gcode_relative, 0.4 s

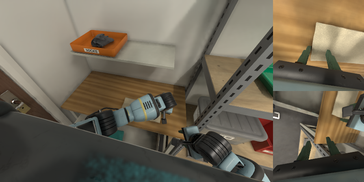R 330 -146 903, 44 13 -89, 79 42 45, 48. L 505 -18 824, 32 11 -94, 1 99 12, 48. Base. Head 15 47. Camera 85 21 1443, 66 18 -73, 26 -97 0

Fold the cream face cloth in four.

T2 G91 G1 X-0.1 Y-0.2 Z-5.9
